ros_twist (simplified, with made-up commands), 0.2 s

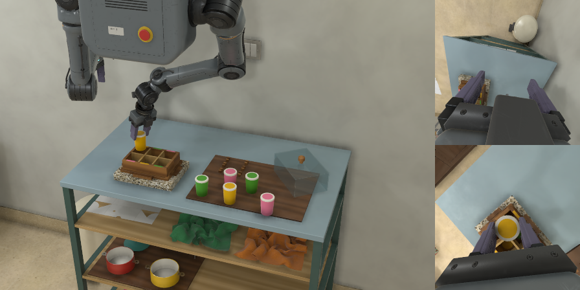R 254 164 157, 17 29 -94, 86 -51 0, 48. L 386 416 277, 1 -1 -100, 100 3 1, 94. Base. Camera -1598 -791 1288, 82 28 -50, 32 -95 0

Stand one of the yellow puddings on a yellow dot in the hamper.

right_twist: {linear: {x: 0.001, y: -0.002, z: -0.013}, angular: {x: 0.00, y: 0.00, z: 0.00}}
right_gripper: {position: 0.046}
left_twist: {linear: {x: 0.000, y: 0.000, z: 0.000}, angular: {x: 0.00, y: 0.00, z: 0.00}}
left_gripper: {position: 0.094}
cmd_vel: {linear: {x: 0.000, y: 0.000}, angular: {z: 0.00}}
